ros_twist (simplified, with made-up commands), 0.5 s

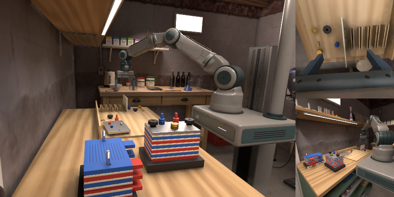R 472 -521 1021, 0 -1 -100, 100 2 0, 108. Base. Camera 680 756 1180, -28 -95 -17, -96 27 4

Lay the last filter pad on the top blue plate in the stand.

twist: {linear: {x: 0.001, y: 0.003, z: -0.035}, angular: {x: -0.77, y: -0.01, z: 0.00}}
gripper: {position: 0.015}
cmd_vel: {linear: {x: 0.000, y: 0.000}, angular: {z: 0.000}}
